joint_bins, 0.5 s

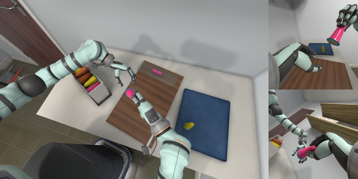R joints 12 27 6 122 105 -64 -23, 440 -152 332, 45 66 -61, 31 52 79, 17, tips 13 25 104, 18 54 105, 3 55 105. L joints 63 16 -36 56 121 -81 9, 524 -62 250, -50 -45 -74, -57 81 -11, 37, tips 13 -14 104, 18 -64 106, 3 -65 105. Torso joints 323. Base. Camera 304 -234 760, 36 22 -91, 43 -90 -5

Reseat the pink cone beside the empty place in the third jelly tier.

149 116 102 113 76 128 111 8 128 128 128 128 128 128 128 128 128 157 124 113 125 134 113 184 119 128 128 128 128 128 128 128 128 128 128 128 128 128
